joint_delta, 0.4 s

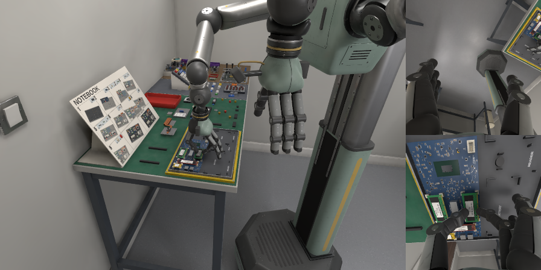R joints 80 9 -113 83 -65 -7 5, 485 -20 43, 0 -1 -100, -94 35 0, 12, tips 0 -18 144, 23 78 145, 0 13 145, -23 78 145. L joints 150 65 -138 128 -84 22 -126, 397 362 359, 0 0 -100, 1 -100 0, 126, tips 0 76 145, 23 -74 147, 0 -74 147, -23 -74 147. Torso joints 888. Base. Camera 615 798 620, -14 -84 -52, -99 17 0

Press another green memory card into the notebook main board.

R494496497491504498495488t500504499i500500500m500492497r500500500 B500500500
